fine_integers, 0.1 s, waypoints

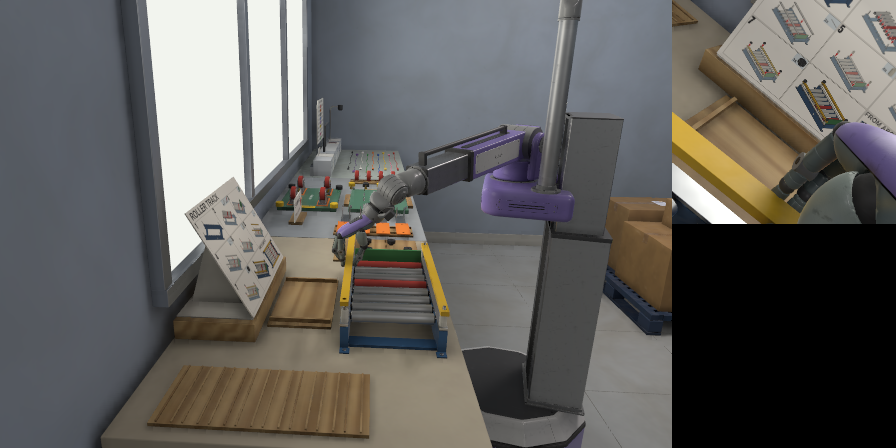R 474 632 129, -1 7 -100, 95 31 1, 15, tips 15 34 121, 21 64 123, 4 63 122, -13 62 120, -27 63 108. Base. Camera 119 1876 633, 29 -91 -29, -95 -31 1
47412,63158,12872,-18121,-25050,-797,1490,1502,3378,12115,2112,6401,12260,360,6336,12205,-1281,6181,11978,-2732,6256,10779,0,0,0

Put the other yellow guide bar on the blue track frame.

47337,63157,12687,-18122,-25051,-809,28,1468,5240,11384,2013,5208,11969,394,5912,12039,-1169,5680,11775,-2727,6268,10780,29,-51,4
